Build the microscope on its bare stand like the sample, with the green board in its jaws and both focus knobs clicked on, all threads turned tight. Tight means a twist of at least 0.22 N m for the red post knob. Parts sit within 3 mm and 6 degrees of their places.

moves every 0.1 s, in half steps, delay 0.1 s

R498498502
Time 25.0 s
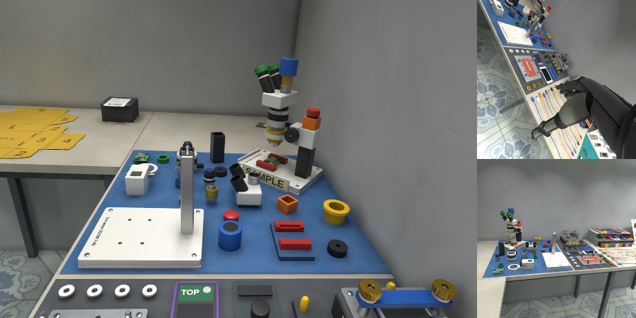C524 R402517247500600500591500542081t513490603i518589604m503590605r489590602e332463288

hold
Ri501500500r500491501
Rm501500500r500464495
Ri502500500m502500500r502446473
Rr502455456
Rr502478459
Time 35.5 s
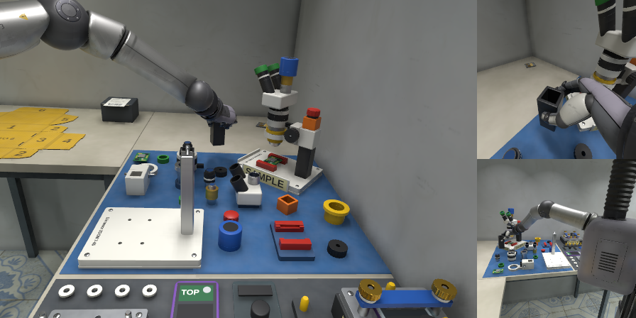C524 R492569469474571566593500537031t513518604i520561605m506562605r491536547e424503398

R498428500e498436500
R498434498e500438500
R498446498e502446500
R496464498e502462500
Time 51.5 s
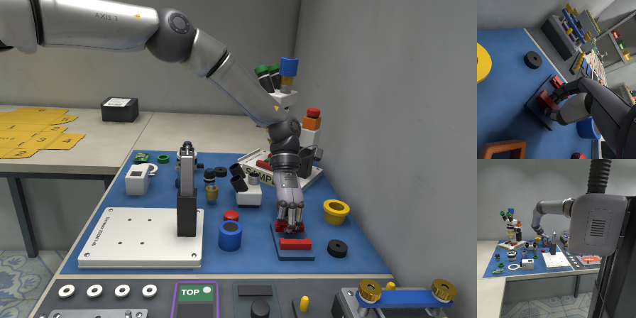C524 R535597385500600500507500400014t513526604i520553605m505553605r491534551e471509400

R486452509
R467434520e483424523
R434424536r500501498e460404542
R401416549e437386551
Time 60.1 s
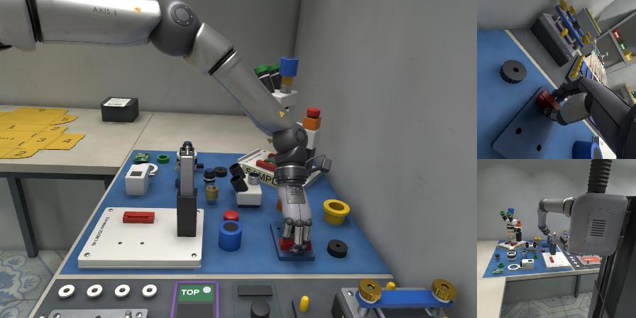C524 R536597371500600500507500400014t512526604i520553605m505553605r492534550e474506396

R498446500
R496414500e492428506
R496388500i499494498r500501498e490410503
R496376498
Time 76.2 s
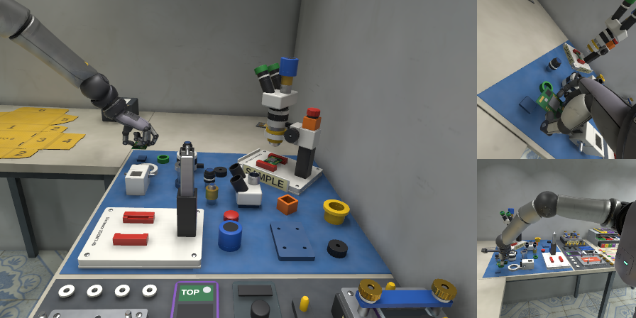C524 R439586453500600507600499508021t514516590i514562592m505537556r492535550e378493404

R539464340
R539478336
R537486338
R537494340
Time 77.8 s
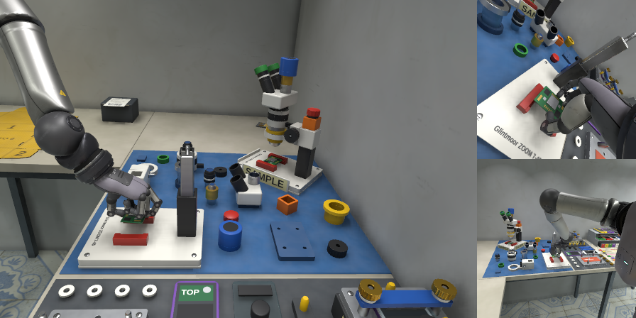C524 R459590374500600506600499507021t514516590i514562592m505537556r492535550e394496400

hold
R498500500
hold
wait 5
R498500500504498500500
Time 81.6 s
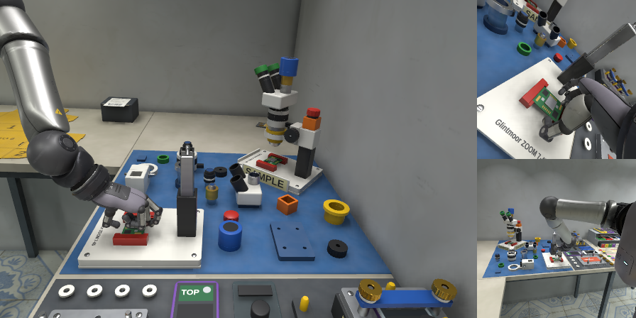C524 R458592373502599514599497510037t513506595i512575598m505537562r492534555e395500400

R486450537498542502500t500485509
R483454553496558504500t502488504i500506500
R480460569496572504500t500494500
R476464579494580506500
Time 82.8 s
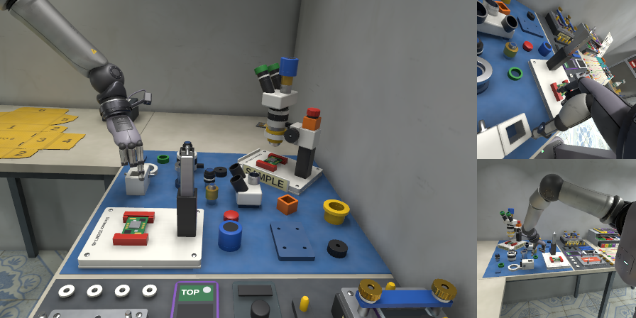C524 R449579409503600503543501410057t513491603i512585605m505537562r492534555e386486401

R478504575494566506500
R481508561496552504500
R486514543498536504500
R490516529500520502500
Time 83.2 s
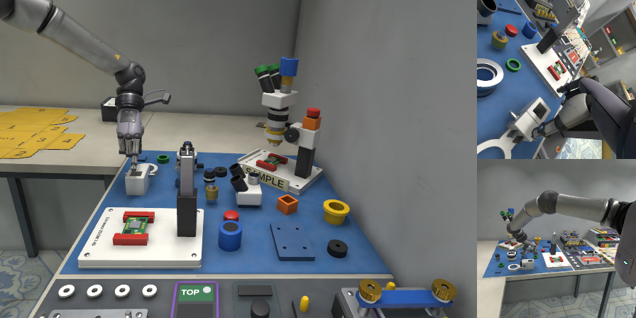C524 R446580421501600500511500401057t513491603i512585605m505537562r492534555e393499401

R493516514
R494512506
hold
R498502500500500500500
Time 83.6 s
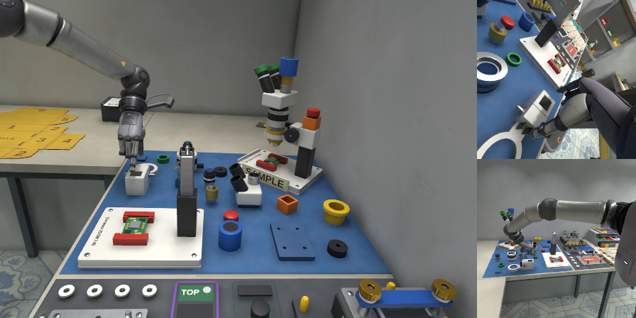C524 R445583423500600500507500400057t513491603i512585605m505537562r492534555e395504400

hold
hold
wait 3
Ri501504499m500500503
Rt500499500i503504499m499503517
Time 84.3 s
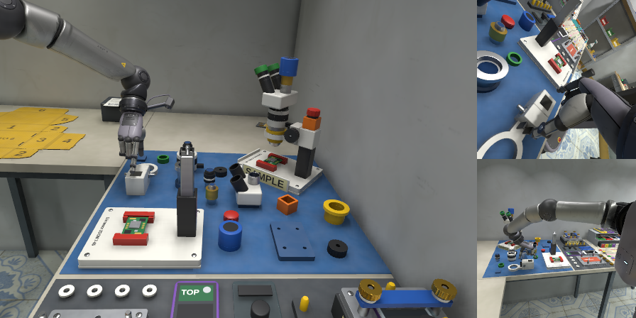C524 R445583423500600500507500400057t513491603i512585605m505537562r492534555e395505400

Ri506504499m499517534
Ri506502500m500545539
Rm501548526
Rm501538509
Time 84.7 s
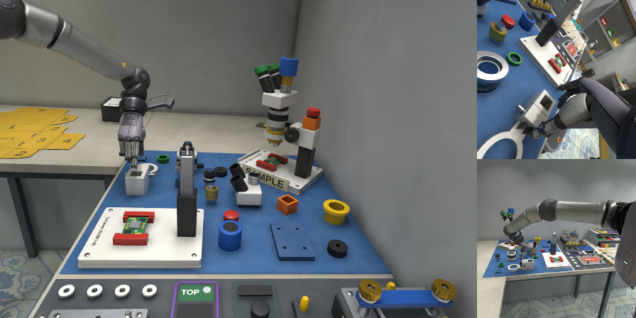C524 R445583423500600500507500400073t513490603i518588605m504562602r492534555e395504400

Rm501518500
Ri501501500
Rt500501500i501500500m500501500
R498508500
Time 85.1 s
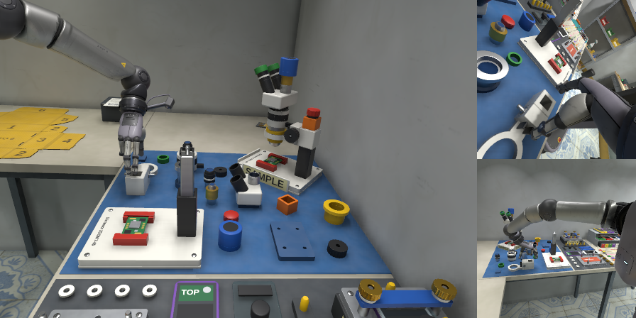C524 R445583423500600500507500400081t513490603i520589604m505589605r492534555e395504400

R498522500
R498532498
R498532498t500506501i500497501m500497500
R498526498t500509501i500488501m500489500
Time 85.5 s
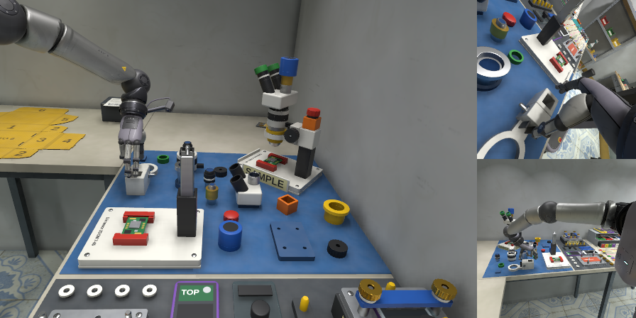C524 R445587423500600500507500400081t513491603i520588605m505589605r492534555e396509399

R498518498m500488500
R498510498t500506500i500492499m500495500
R498504500502500500500t500501500i500504499
Rt500512501i499498501m500496500r500500499
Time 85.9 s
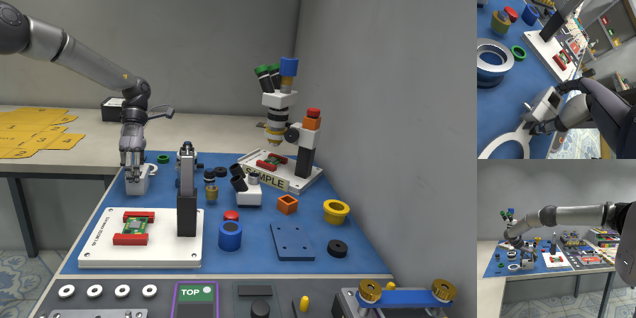C524 R445590422500600500507500400069t513498604i520580605m505580605r492534555e397511399

Rt500522501i499491502m500489500r500500498
Rt501531498i499485501m500484498
Rm500483498r500500498
Rt501530497r500500498
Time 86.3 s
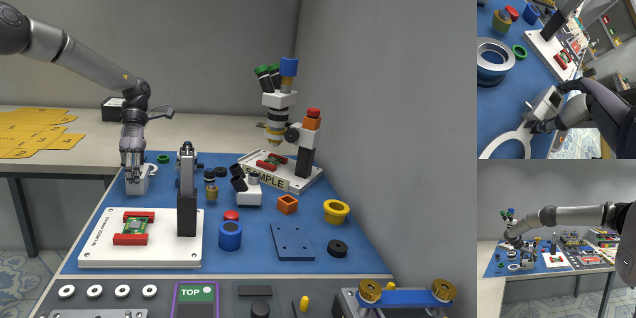C524 R445590423500600500507500400066t513501605i520580606m505579605r492534553e397511399

Rr500500498
R498492498r500500498
R498476498i499486501r500500498
R504452498500496500500
R516422497500488500500r500500498
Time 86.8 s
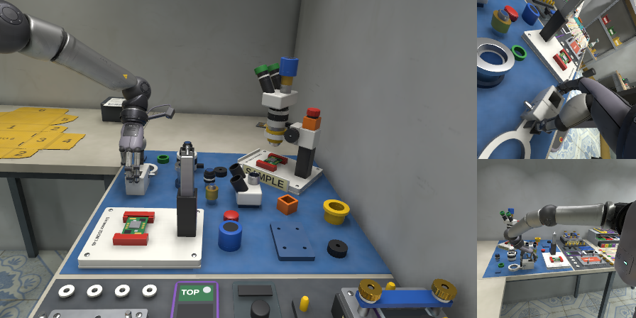C524 R446588423500600500507500400066t513501605i520580606m505580605r492534550e396508399

R538398492500472500500
R563380481500454500500
R584376469500436498500r500501498
R594378457500426498500
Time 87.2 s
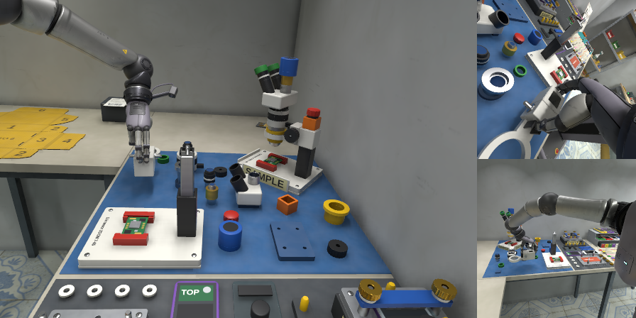C524 R454571420500600500529500404066t513501605i520580606m505580605r492534549e395494399

R591388445500420498500
R585396435500418498500
R576406428500418498500r500501500
R566412420500416500500
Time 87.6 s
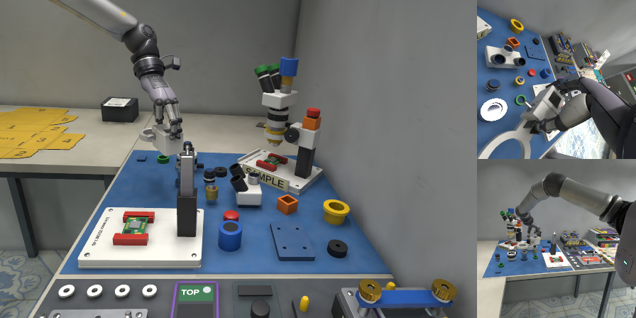C524 R469554411500600500568500427066t513501605i520580606m505580605r492535547e393476394

R555418411500418500500
R547422403500416500500
R534428396500420498500
R524436395500422498500
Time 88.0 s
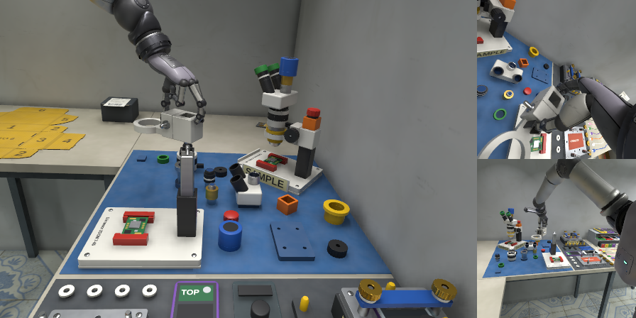C524 R478542396500600500594500465066t513501605i520580606m505580605r492536547e396458380

R511450397500430498500
R503464408500440500500
R496480426500456500500
R493492446500472500500
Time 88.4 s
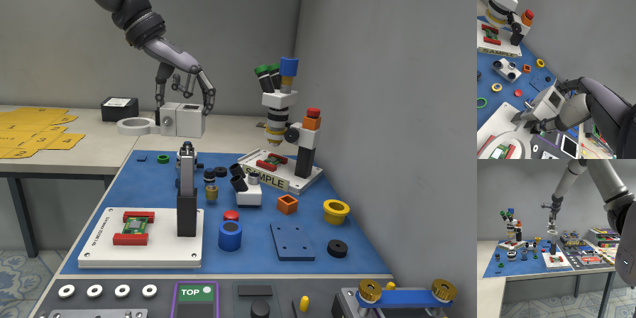C524 R480536380501600500600499501066t513501605i520580606m505580605r492536547e399447360

R492502466500486500500
R493506482500494500500
R496506492
hold
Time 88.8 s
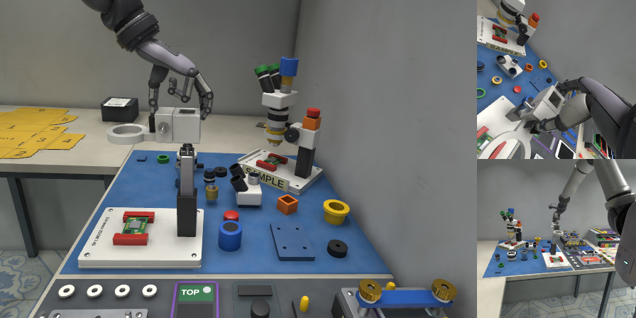C524 R479537376501600500600499507066t513501605i520580606m505580605r492536547e400445356

hold
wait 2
R498504500500500502500
R498516500
R498524498
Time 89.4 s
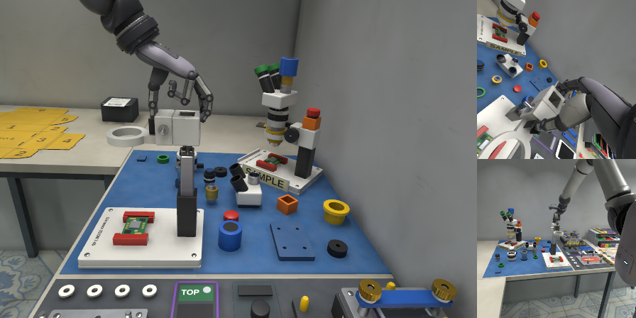C524 R479538376500600500600500507066t513501605i520580606m505580605r492536547e401446356

R498526498
R496524498
R496520500
R496516500
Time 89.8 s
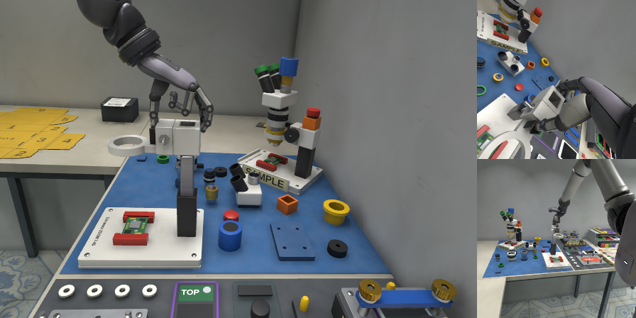C524 R479543376500600500600500507066t513501605i520580606m505580605r492536547e403448359

R498510500
R498506500
hold
hold
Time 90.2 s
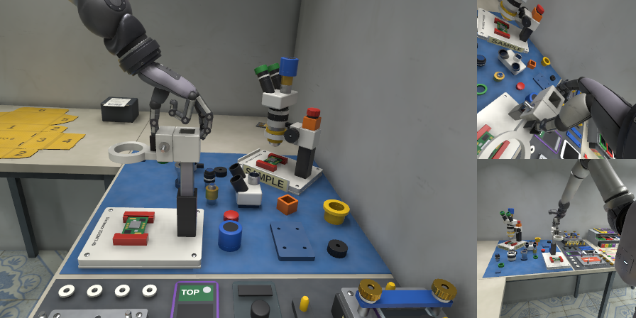C524 R479545376500600500600500507066t513501605i520580606m505580605r492536547e404449360

hold
hold
R496504498
R496512498i500487501m499484499
R496524500
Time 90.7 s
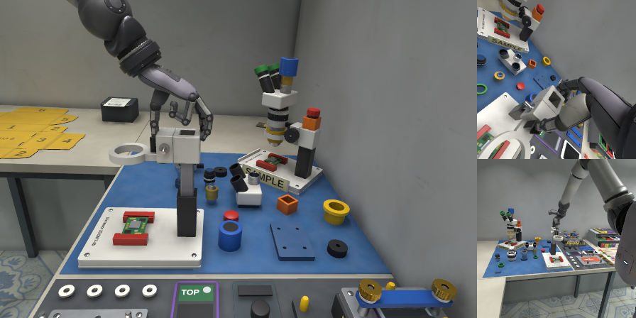C524 R479546376500600500600500507066t513501605i520580606m505580605r492536547e404450361

R498534500
R498546500
R498556500
R498558500
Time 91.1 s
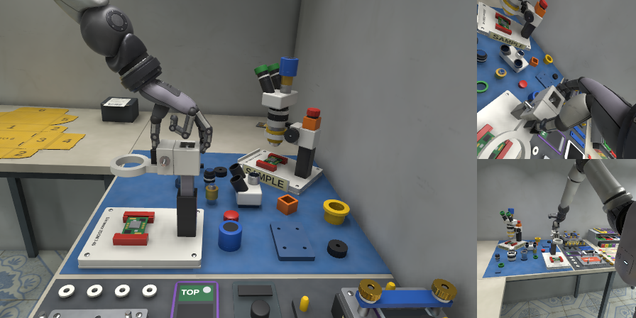C524 R479554376500600500600500507066t513501605i520580606m505580605r492536547e407454365

R498554500
R498540500
R496530500t501522499i500490501m500487499
Rt500507500i500497500m500496500
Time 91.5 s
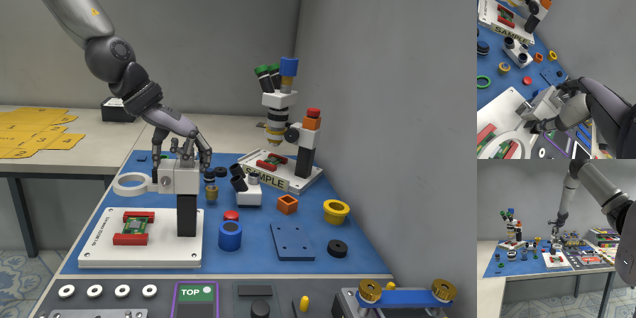C524 R479562376500600500600500507066t513501605i520580606m505580605r492536547e409460370

Rt500499500i500501500m500501500
Rt500498500i500502500m500502500
Rt500497500i500503500m500503500
R498500498t500497500i500503500m500504500
hold
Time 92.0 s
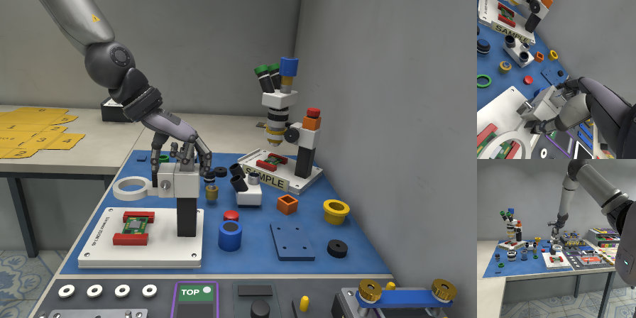C524 R479563376500600501600500507073t513498604i520583605m505583605r492536547e410461371

Rt500497500i500500501m500501500r500499503
R498496500t500496500i500502500m500502500r500499504
R498482500t500496500m500502500r500499505
R498464500t500504500i500497500m500496500r500499506
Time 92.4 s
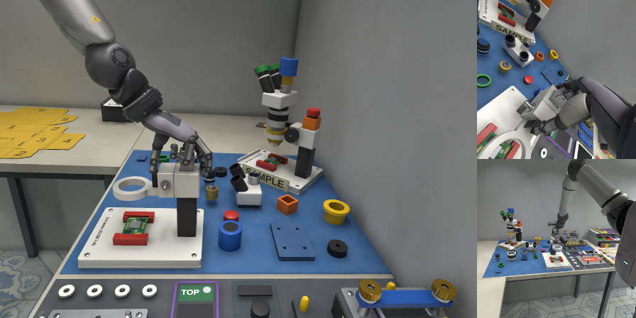C524 R479563376500600501600500507080t513493604i520586605m505586605r492535550e410460370

R498434498t500513500i500489500m500488500
R498410498
R498398498t500509500m500490500
R496400498t500504500i500500499
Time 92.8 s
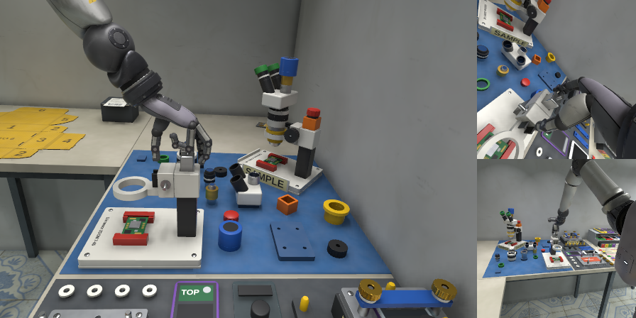C524 R479552376500600501600500507059t513504604i520575606m505576605r492534555e406452363

R498418500t500501500m501500500
R498440500t500508500i499496500m500497500r500500499
R498464500t500501500i500497500m500499500r500500501
Rt500508499i500496500m500495499r500500499
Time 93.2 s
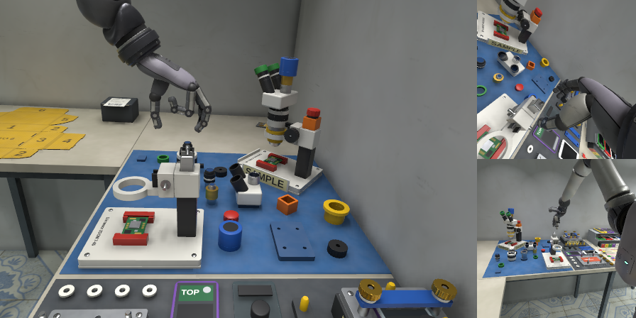C524 R479540376500600501600500507051t513509605i520574605m505572605r492534555e402447356

R498494500t500497500m500501500r500500501
Ri500499500m500501500
hold
hold
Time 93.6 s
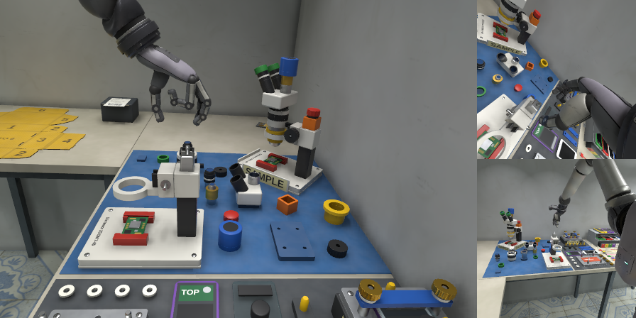C524 R479539376500600500600500507051t513508605i520572605m505571605r492534556e401446356

B502497500
B508490500
B518479500
B527469500
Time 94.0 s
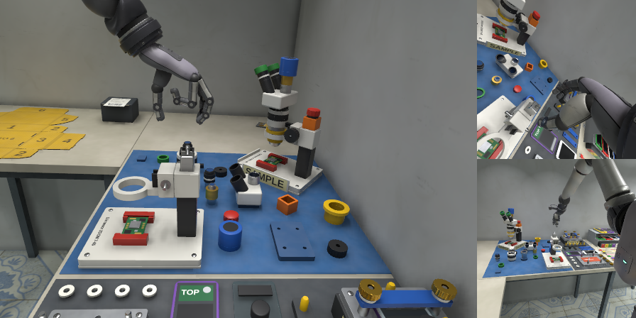C524 R483538377500600501600500507052t513507605i520572605m505572605r492534556e406446358

B534460500
B538454500
B540451499
B540452499
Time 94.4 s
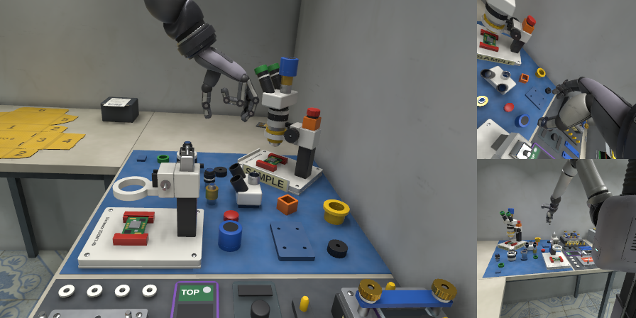C524 R505539388500600500600500507052t513507605i520572605m505572605r492534556e427446369

B538455500
B533461500
B525470500
B517480500
